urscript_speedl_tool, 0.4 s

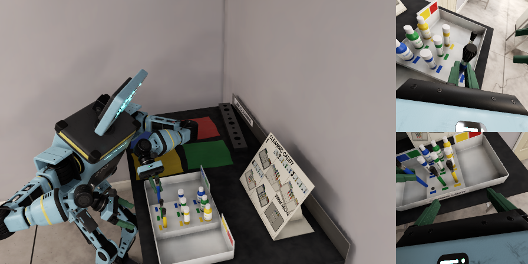R -291 1063 1085, 76 64 13, 17 0 -99, 110. L -196 1072 1254, 37 58 -73, -89 1 -45, 13. Base. Camera 1216, -1 53 85, 100 2 0

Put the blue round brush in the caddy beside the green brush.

speedl(in_tool([0.000, 0.000, 0.000, 0.00, 0.00, 0.00]), a=5) # right
rq_move(0) # right
speedl(in_tool([-0.016, 0.000, 0.041, 0.00, 0.00, 0.00]), a=5) # left
rq_move(236) # left
set_base([0.000, 0.000, 0.000])
